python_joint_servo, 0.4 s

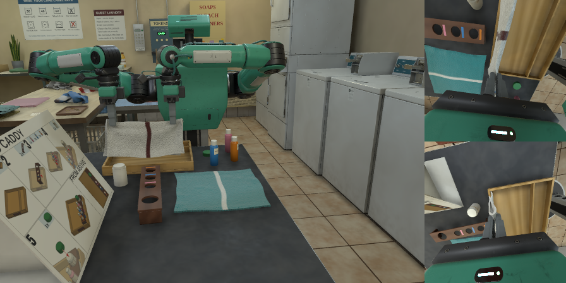R joints 123 55 -107 107 -69 96 -39, 530 -295 185, -1 -1 -100, -100 1 1, 4. L joints 111 5 -92 84 111 -92 -13, 535 -99 181, 0 0 -100, -100 3 0, 4. Torso joints 466. Base. Camera 1608 -101 443, -95 12 -30, 13 99 -2
right.servo_j([2.149, 0.953, -1.860, 1.869, -1.203, 1.668, -0.675])
right.gripper.move(0.004)
left.servo_j([1.945, 0.081, -1.607, 1.465, 1.936, -1.605, -0.219])
left.gripper.move(0.004)
torso.move(0.466)
base.move(0.000, 0.000, 0.000)

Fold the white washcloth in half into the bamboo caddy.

right.servo_j([2.150, 0.953, -1.861, 1.869, -1.203, 1.669, -0.671])
right.gripper.move(0.000)
left.servo_j([1.945, 0.081, -1.607, 1.465, 1.935, -1.606, -0.221])
left.gripper.move(0.000)
